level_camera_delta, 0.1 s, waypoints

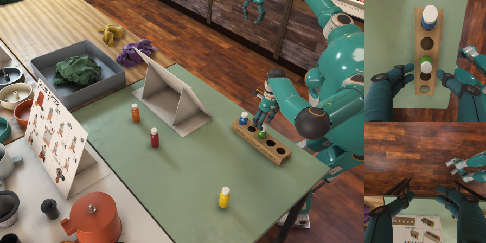R 350 721 1474, 1 100 0, 73 0 -68, 43, tips 0 -31 145, 12 29 146, -12 29 146. L 350 924 942, 0 100 0, 78 0 62, 44, tips 0 31 145, 12 -30 146, -12 -30 146. Base. Camera 1052, 0 70 72, 100 -1 0

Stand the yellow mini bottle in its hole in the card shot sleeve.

R500500500500499500501t500500500i500499500m500499500 L472483443500499500499t500500500i500499500m500500500 B500500500
